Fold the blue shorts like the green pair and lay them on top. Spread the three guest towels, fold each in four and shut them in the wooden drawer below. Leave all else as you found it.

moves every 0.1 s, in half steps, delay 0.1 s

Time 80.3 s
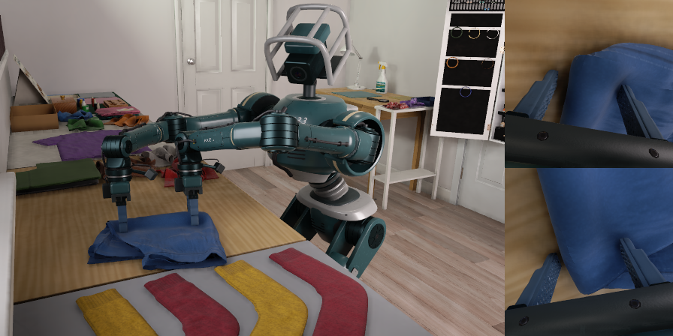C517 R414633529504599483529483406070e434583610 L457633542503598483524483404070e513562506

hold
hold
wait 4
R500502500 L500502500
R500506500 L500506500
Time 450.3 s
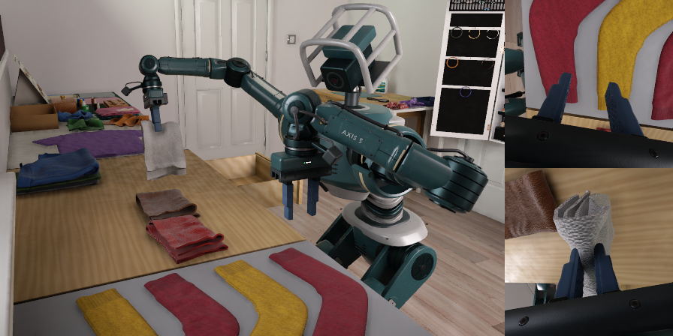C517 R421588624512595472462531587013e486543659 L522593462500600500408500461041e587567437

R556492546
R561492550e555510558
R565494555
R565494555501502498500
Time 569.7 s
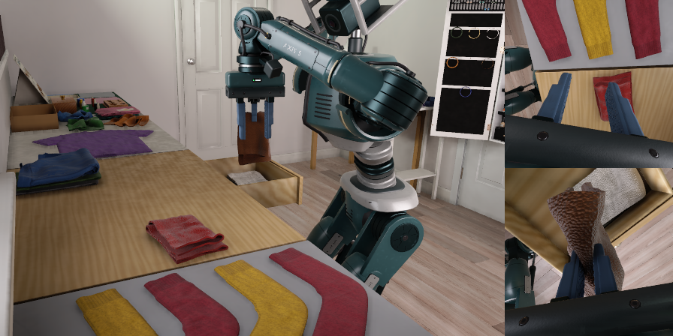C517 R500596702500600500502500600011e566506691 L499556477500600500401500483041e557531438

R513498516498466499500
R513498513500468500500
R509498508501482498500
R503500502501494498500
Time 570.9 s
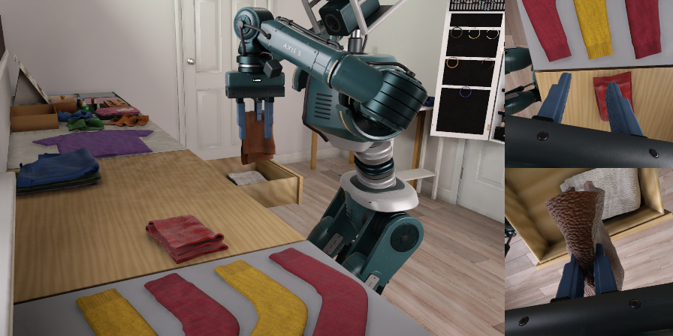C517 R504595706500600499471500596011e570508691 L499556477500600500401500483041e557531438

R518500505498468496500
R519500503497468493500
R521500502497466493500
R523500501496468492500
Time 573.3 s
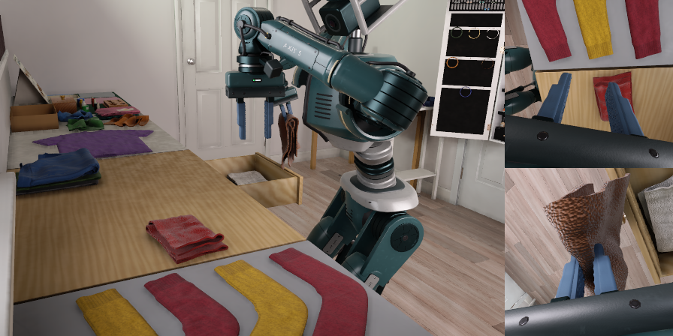C517 R536598706528596505406529483011e583507686 L499556477500600500401500483041e557531438

R516520487502486494500
R514526483501486496500
R515528481501486496500
R514530478502486494500
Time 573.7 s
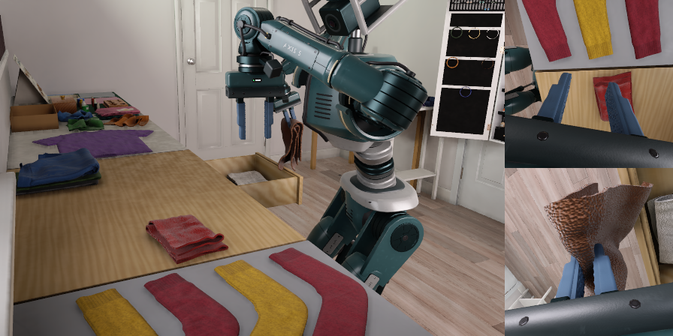C517 R539602703531595509409533473011e583507686 L499556477500600500401500483041e557531438

R513532477502486494500
R513534477501486496500
R512532479501488496500
R507520486501492496500
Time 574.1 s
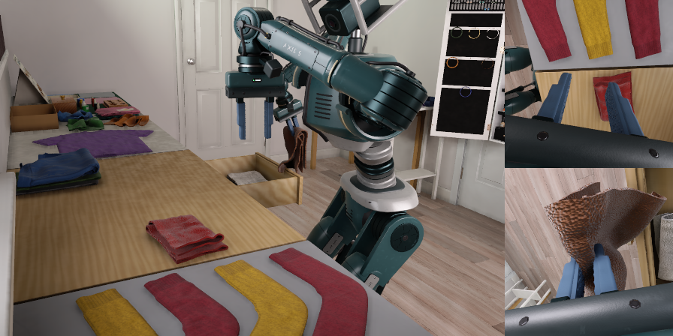C517 R542610698534593513414536465011e580507688 L499556477500600500401500483041e557531438

hold
hold
hold
hold
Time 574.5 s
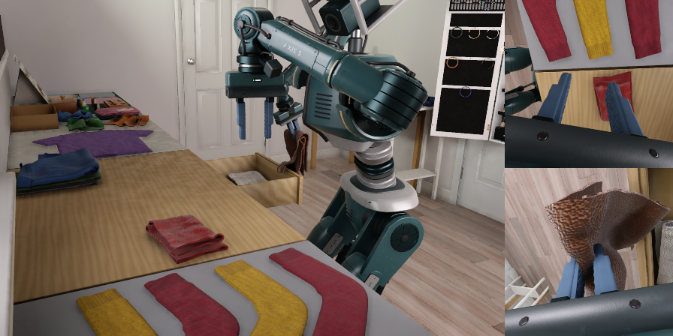C517 R543611697535593515415538463011e578508689 L499556477500600500401500483041e557531438

hold
hold
hold
hold
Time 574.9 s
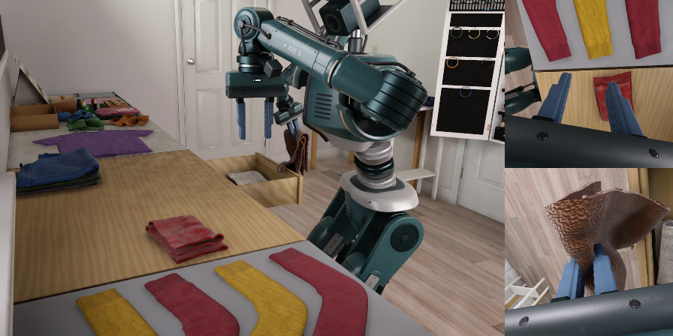C517 R543611697535593514415538463011e578508689 L499556477500600500401500483041e557531438

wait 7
R508490506501500498500
R517482511503500495500
R519480510503500492500
R519482510503498492500
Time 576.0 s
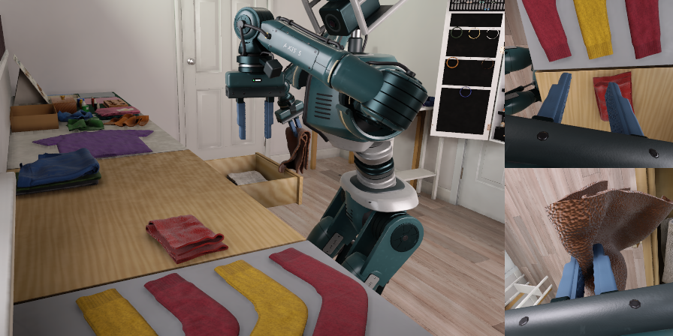C517 R545609699537592516416540464011e579506688 L499556477500600500401500483041e557531438

R520486513504498493500
R521488512504500493500
R521492512503500492500
R521496512503500492500
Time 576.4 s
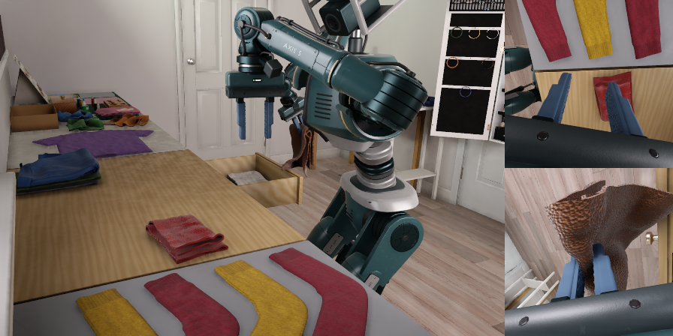C517 R550606701541589518418545464011e580504685 L499556477500600500401500483041e557531438

R524502511503500492500
R527504513504500493500e506500499
R527506513503500495500
R524508511502500494500
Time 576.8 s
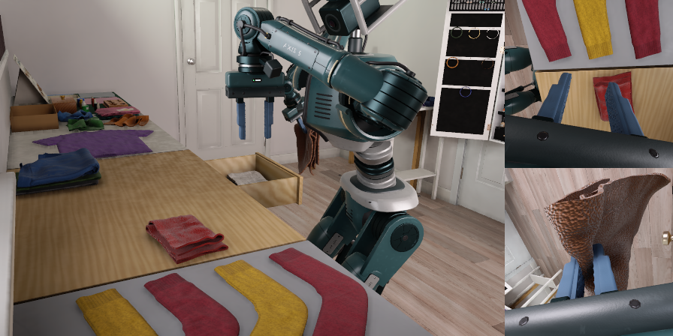C517 R555607704545587520420550466011e580503685 L499556477500600500401500483041e557531438

R516510508502500494500
R508512506
R503512502
R501514498
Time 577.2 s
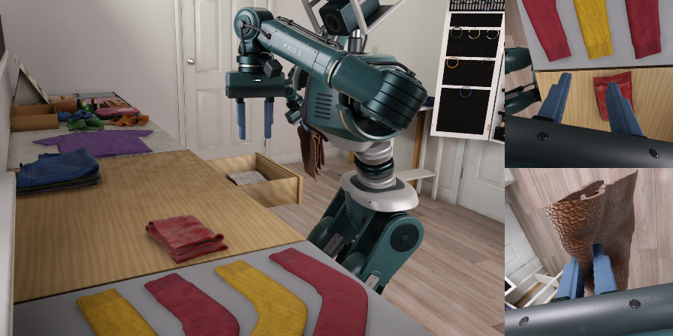C517 R558609706548585521422552466011e580504686 L499556477500600500401500483041e557531438

R496518495499500502500
R492520494
R490522493499500502500
R488520492498500503500
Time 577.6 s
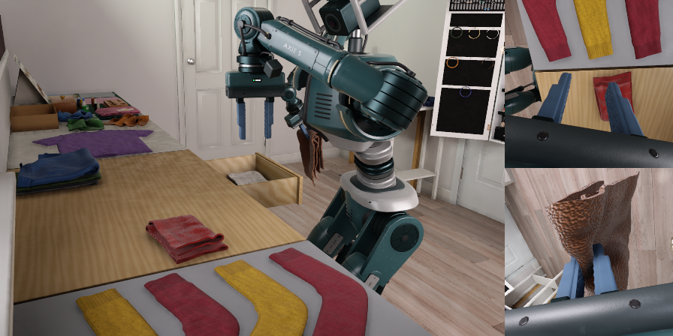C517 R557613705547586520421551466011e578506688 L499556477500600500401500483041e557531438

R492512494
R497504498
hold
hold
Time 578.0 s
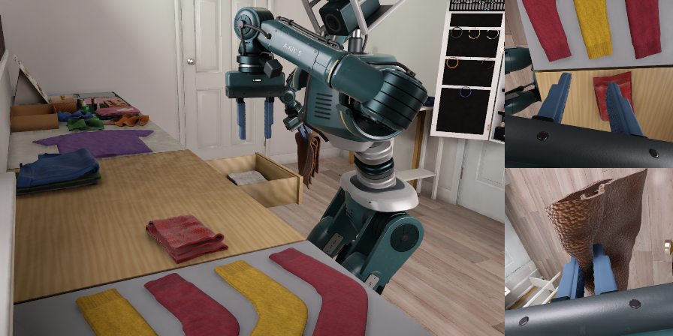C517 R556615704546587519420550466011e576507689 L499556477500600500401500483041e557531438

hold
hold
hold
hold
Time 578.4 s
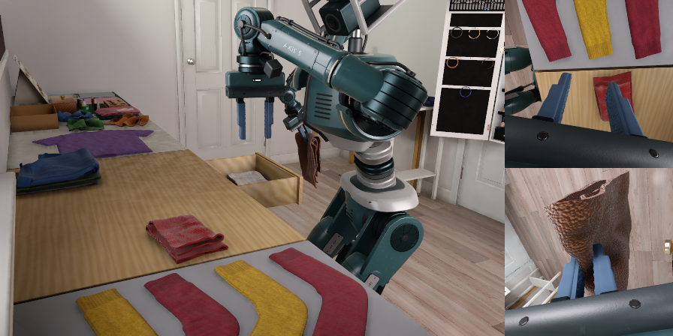C517 R556615704546587519420550465011e576507689 L499556477500600500401500483041e557531438

hold
hold
hold
hold
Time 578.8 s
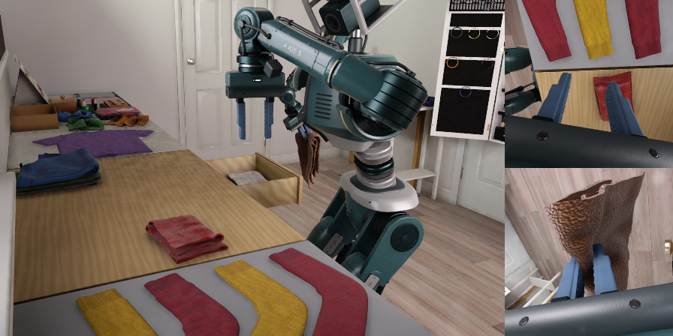C517 R556615704546587519420550465011e576507689 L499556477500600500401500483041e557531438

hold
hold
hold
hold
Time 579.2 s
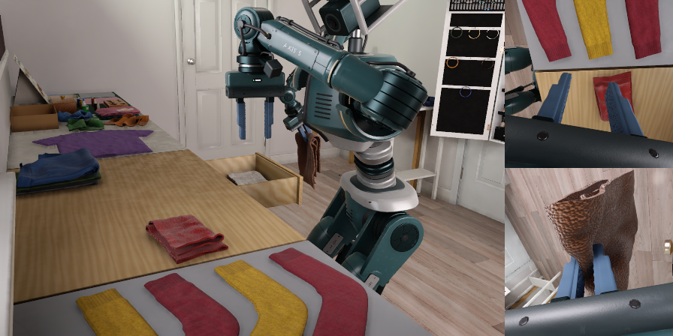C517 R556615704546587520420550465011e576507689 L499556477500600500401500483041e557531438

hold
hold
hold
hold
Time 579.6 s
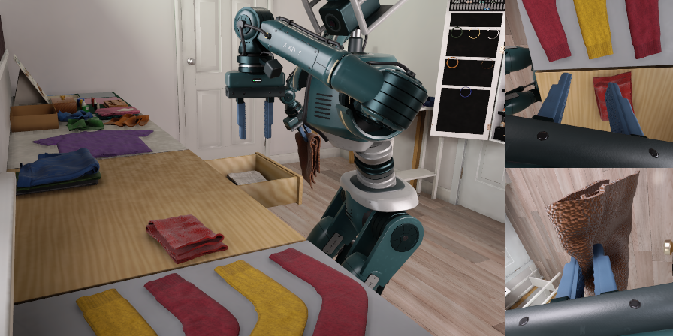C517 R556615704546587520420550466011e576507689 L499556477500600500401500483041e557531438

hold
hold
hold
hold
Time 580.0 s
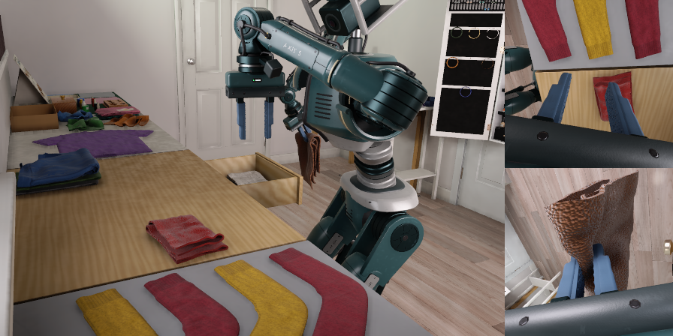C517 R556615704546587519420550465011e576507689 L499556477500600500401500483041e557531438

hold
hold
hold
hold
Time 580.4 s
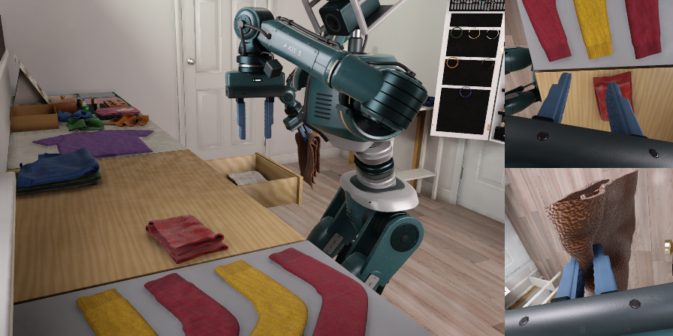C517 R556615704546587519420550465011e576507689 L499556477500600500401500483041e557531438

hold
hold
hold
hold
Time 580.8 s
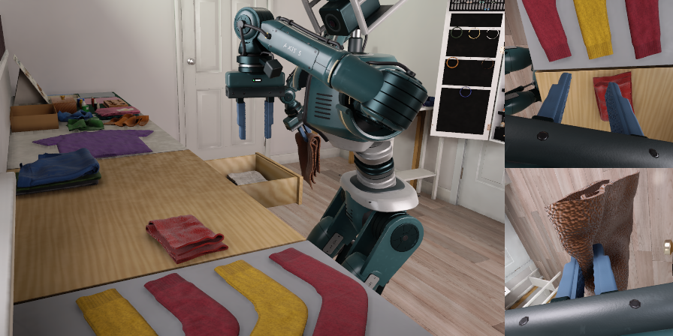C517 R556615704546587519420550465011e576507689 L499556477500600500401500483041e557531438

hold
hold
hold
hold
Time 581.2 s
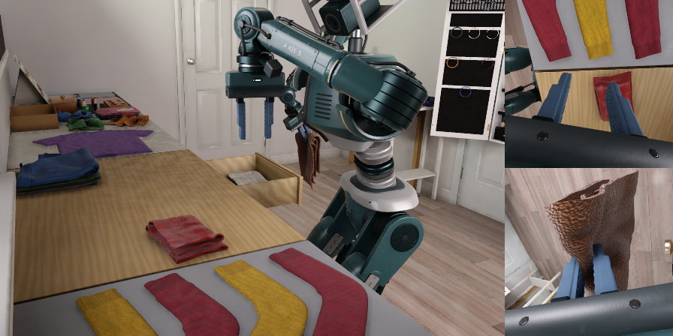C517 R556615704546587519420550465011e576507689 L499556477500600500401500483041e557531438

hold
hold
hold
hold
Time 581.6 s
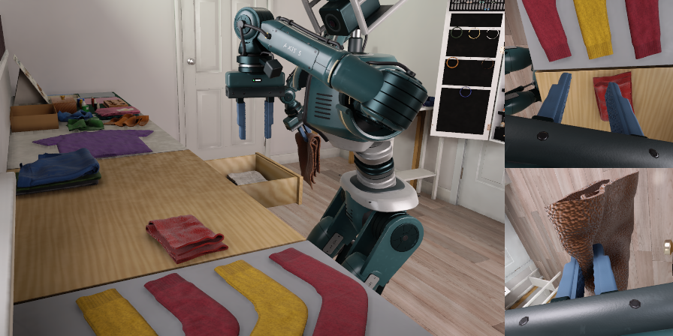C517 R556615704546587520420550465011e576507689 L499556477500600500401500483041e557531438

hold
R487502491501498498500
R472502484
R468504484501500498500
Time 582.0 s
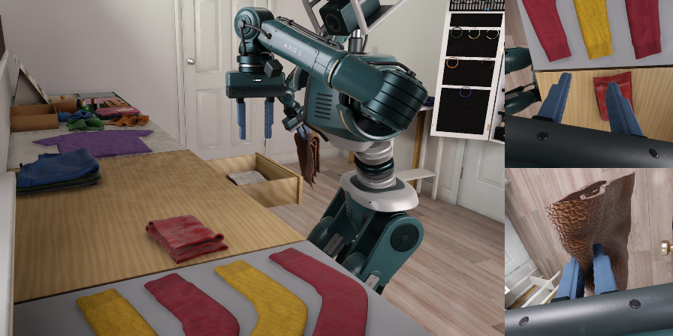C517 R554616702546586520421550465011e576508690 L499556477500600500401500483041e557531438

R468504484501500498500
R469506485501500498500e482524517
R471506483502500497500
R469506485
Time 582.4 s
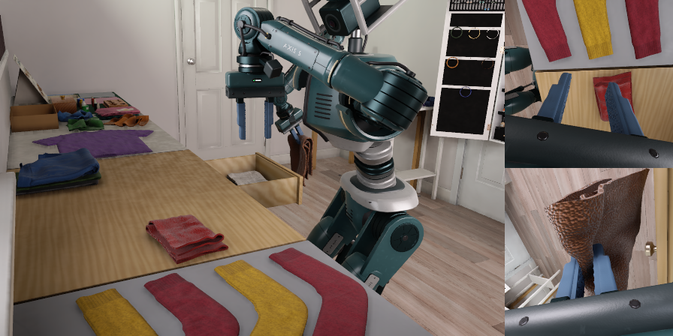C517 R547617699547586521421551466011e571512693 L499556477500600500401500483041e557531438

R472508484
R474508485501500498500
R476508486
R473510487499500497500
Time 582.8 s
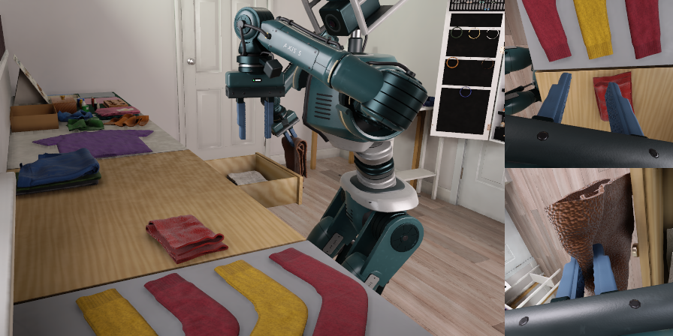C517 R541618695548585522422553466011e566516697 L499556477500600500401500483041e557531438

R473510487
R474512488501500498500
R476514486
R474514488
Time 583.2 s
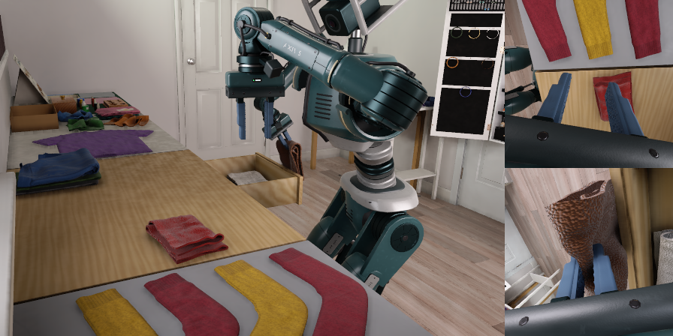C517 R535621692549584522423554466011e560522699 L499556477500600500401500483041e557531438

R476514489
R479514488501500498500
R479516488
R479516491
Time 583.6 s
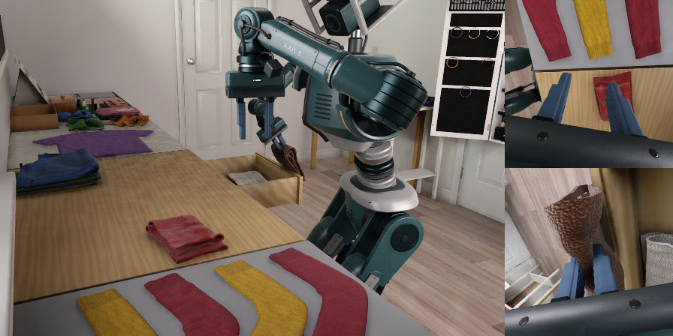C517 R530624689550584522423554466011e555527701 L499556477500600500401500483041e557531438

R481518492
R482518491
R482520491
R482522491
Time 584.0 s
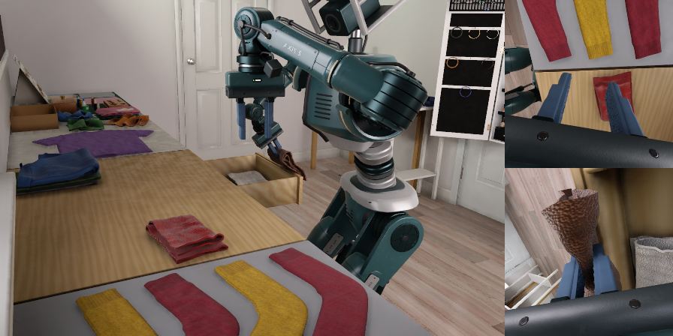C517 R526628687550584522423555467011e550532702 L499556477500600500401500483041e557531438

R483522493
R483522493
R484522492
R486522493
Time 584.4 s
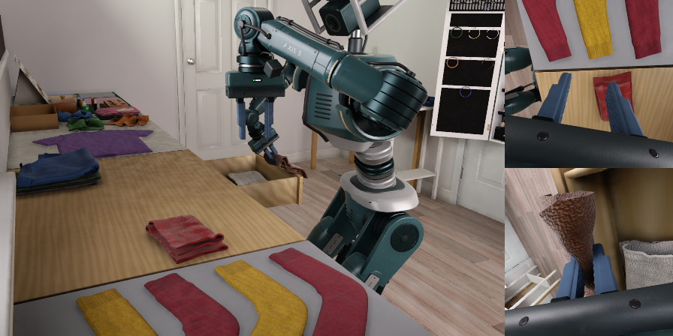C517 R522633686550584522423555467011e545537703 L499556477500600500401500483041e557531438

R486520493
R484522492499500502500
R484522492
R484522495499500504500
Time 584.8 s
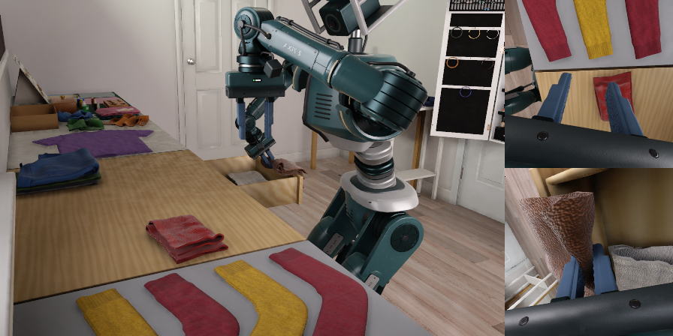C517 R519638684550584522423554466011e541542703 L499556477500600500401500483041e557531438

R483522493498500506500
R484522492496500507500
R484522492496500507500
R486522493497500508500
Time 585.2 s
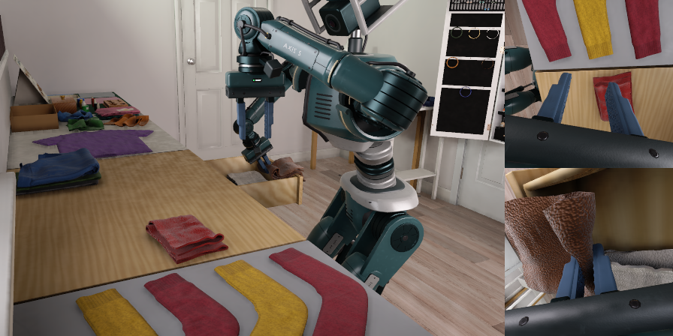C517 R515643682546587520421550465011e538546702 L499556477500600500401500483041e557531438

R486522493498500506500
R486522493498498506500
R486522493497498508500
R486522493497500508500
